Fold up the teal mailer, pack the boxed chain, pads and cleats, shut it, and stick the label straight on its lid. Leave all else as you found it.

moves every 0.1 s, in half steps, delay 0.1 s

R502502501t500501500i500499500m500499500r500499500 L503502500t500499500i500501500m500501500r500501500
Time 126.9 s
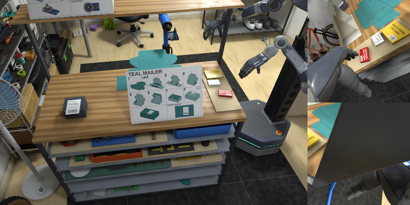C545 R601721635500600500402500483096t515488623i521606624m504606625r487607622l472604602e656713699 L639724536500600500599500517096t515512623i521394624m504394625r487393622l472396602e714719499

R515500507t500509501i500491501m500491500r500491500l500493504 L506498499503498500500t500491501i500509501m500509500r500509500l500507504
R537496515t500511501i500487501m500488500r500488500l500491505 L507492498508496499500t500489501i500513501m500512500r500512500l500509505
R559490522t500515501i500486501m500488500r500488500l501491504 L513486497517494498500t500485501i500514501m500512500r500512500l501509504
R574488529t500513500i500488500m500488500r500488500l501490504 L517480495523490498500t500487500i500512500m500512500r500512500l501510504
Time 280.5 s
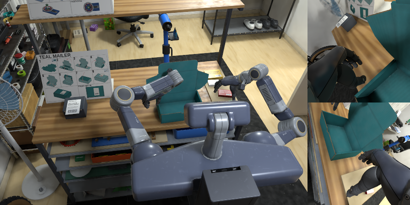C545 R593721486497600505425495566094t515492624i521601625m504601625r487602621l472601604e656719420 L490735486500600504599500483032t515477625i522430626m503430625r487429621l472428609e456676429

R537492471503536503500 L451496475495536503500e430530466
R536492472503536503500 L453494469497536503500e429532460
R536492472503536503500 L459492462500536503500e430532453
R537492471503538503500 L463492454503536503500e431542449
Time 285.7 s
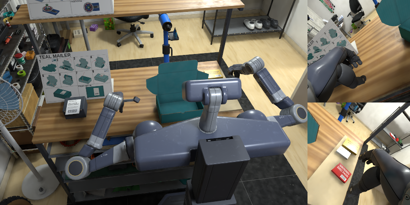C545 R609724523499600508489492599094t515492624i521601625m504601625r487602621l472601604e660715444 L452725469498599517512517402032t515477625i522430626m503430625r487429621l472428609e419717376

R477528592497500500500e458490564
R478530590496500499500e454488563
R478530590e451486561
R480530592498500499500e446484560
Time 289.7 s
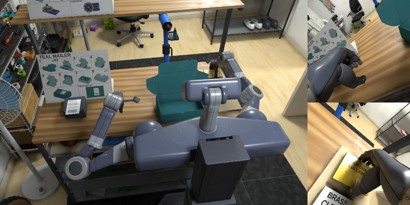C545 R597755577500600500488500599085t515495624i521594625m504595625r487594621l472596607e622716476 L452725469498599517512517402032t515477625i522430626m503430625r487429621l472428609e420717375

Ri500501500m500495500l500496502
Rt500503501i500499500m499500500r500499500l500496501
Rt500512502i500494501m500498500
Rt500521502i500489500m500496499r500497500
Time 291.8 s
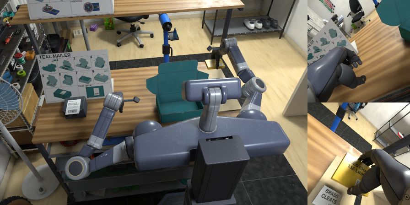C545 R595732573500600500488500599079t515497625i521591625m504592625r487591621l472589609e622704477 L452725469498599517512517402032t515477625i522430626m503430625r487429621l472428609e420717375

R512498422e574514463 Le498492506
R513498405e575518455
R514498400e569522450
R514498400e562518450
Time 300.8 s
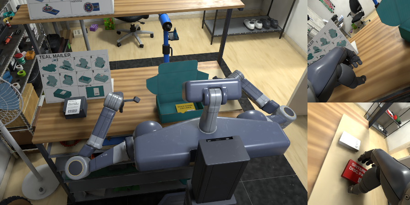C545 R606756529500600500516500599081t515499625i521595626m504596625r487596622l473593608e655726447 L452725470498599517512517402032t515477625i522430626m503430625r487429621l472428609e419717376

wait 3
R501500498
R503500497
hold
hold
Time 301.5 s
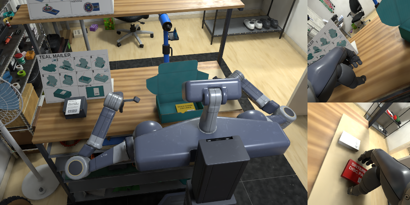C545 R606756529500600500516500599083t515498624i521595625m504596625r487596622l473593608e655726447 L452725470498599517512517402032t515477625i522430626m503430625r487429621l472428609e419717376

hold
Rt500505500i500495500m500495500r500495500l500494501
hold
Rt500505500i500495500m500495500r500495500l500495501
Rt500505500i500495500m500495500r500495500l499500499
Rt500505500i500495500m500495500r500495500l499502499
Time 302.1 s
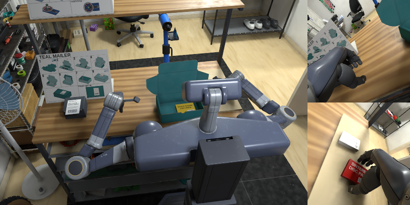C545 R606756529500600500516500599073t515503624i521590625m504591625r488591622l474584611e655726447 L452725470498599517512517402032t515477625i522430626m503430625r487429621l472428609e419717376

Rt500505500i500495500m500495500r500495500l499503498
Rt500505500i500495500m500495500r500495500l499503498
Rt500505500i500495500m500495500r500495500l499503498
Rt500505500i500495500m500495500r500495500l499508498
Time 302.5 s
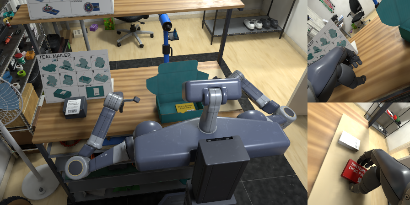C545 R606756529500600500516500599061t515508624i521584625m504585625r488585622l474582611e655726447 L452725470498599517512517402032t515477625i522430626m503430625r487429621l472428609e419717376

Rt500504500i500495500m500495500r500495500
Rt500504500i500495500m500495500r500495500
Rt500499500i501500500m500495500r500495500
Rt500505500i500498500m500499500r500495500
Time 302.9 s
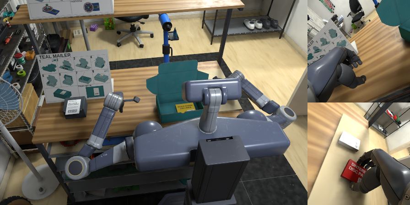C545 R606756529500600500516500599052t515512624i521579625m504579625r488579622l473590609e655726447 L452725470498599517512517402032t515477625i522430626m503430625r487429621l472428609e419717376

Rt500515498i500494499m500499499r500499500
Rt501524497i500490499m500497499r500498500l500499500
Rt500523496i500490498r500497499
Rt500523496i500487498m500493499
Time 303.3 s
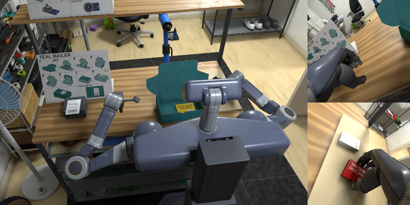C545 R606756529500600500516500599050t516514624i521578625m504579625r487578622l473590609e655726447 L452725470498599517512517402032t515477625i522430626m503430625r487429621l472428609e419717376

Rt500522496l500498501
R501494498
R501480498
R498458496l500501500
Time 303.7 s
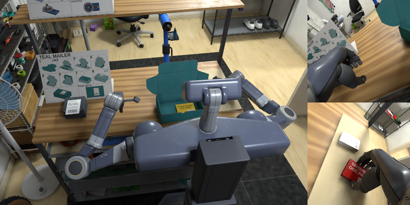C545 R606755529500600500516500599049t516515624i521578625m504578625r487578622l473588610e655726447 L452725470498599517512517402032t515477625i522430626m503430625r487429621l472428609e419717376

R495434493
R493418489e498446522
R493408487e499436520
R494426488e496450517
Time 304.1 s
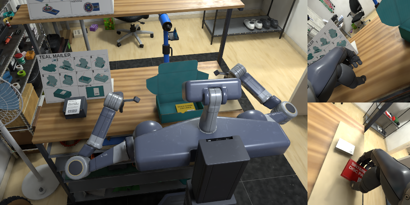C545 R605742528500600500516500599049t516514624i521578625m504578625r487578622l473588610e655719450 L452725470498599517512517402032t515477625i522430626m503430625r487429621l472428609e419717376

R498464493e497474510
R500494497e500488503
Re496496505
hold
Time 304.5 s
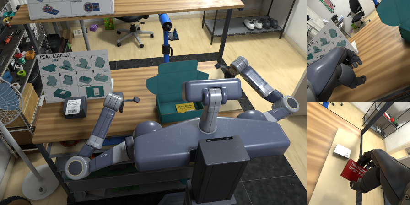C545 R604732526500600500516500599049t516514624i521578625m504578625r487578622l473588610e655713452 L452725470498599517512517402032t515477625i522430626m503430625r487429621l472428609e419717376

hold
hold
R490500471500492500500t499522496
R479498444499482502500
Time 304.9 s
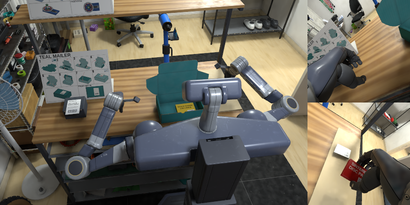C545 R604732526500600500516500599049t516514624i521578625m504578625r487578622l473588610e655713452 L452725470498599517512517402032t515477625i522430626m503430625r487429621l472428609e419717376

R471498422500476500500e520504472
R462498410500472500500e516502474
R445498419500474500500e505500494
R425500437499480502500e487486523
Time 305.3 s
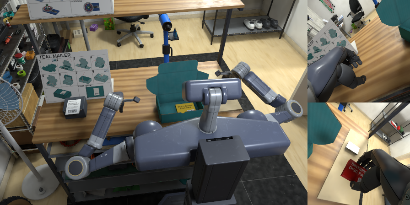C545 R596731509500600500496500600049t515514624i521578625m504578625r487578622l473588610e658716446 L452724469498599517512517402032t515477625i522430626m503430625r487429621l472428609e419717376

R409502460499488502500
R401504476
R397506484498498499500
R397504484e427466577
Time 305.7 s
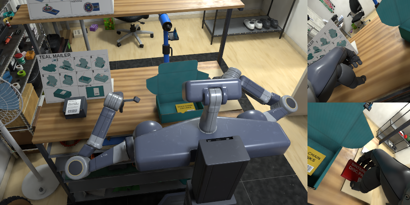C545 R576732501500600500489500599049t515514624i521578625m504578625r487578622l473588610e648711460 L452725470498599517512517402032t515477625i522430626m503430625r487429621l472428609e419717376

R399502482500498500500e420464569
R399504482500496503500e418470560
R399504485
R400504483500498500500
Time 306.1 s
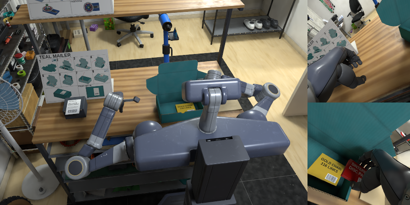C545 R553732498499600499487500599049t515514624i521578625m504578625r487578622l473588610e630705473 L452725470498599517512517402032t515477625i522430626m503430625r487429621l472428609e419717376

R400504483500498500500
R400504483e398478530
R400504483502496501500e400478522
R405508484e403486514
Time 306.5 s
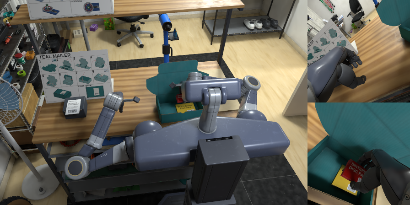C545 R534733495500600499486501599049t515514624i521578625m504578625r487578622l473588610e613703480 L452725470498599517512517402032t515477625i522430626m503430625r487429621l472428609e419717376

R426532489e430500507
R454558493
R478574498
R494578501
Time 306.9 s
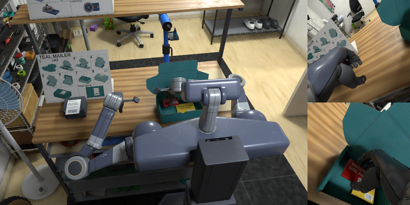C545 R517739493500600500484500599049t515514624i521578625m504578625r487578622l473588610e597704482 L452725469498599517512517402032t515477625i522430626m503430625r487429621l472428609e419717376

R503570500
R504556498500498500500e507522498
R503540500e504512498
R503528500e498506499
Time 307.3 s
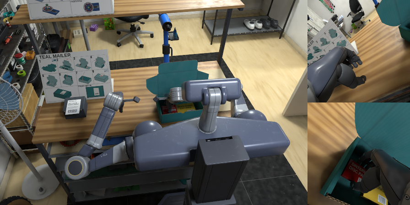C545 R516754493500600500483500599049t515514624i521578625m504578625r487578622l473588610e598712481 L452725470498599517512517402032t515477625i522430626m503430625r487429621l472428609e419717376

R503516500
hold
R503500497
hold
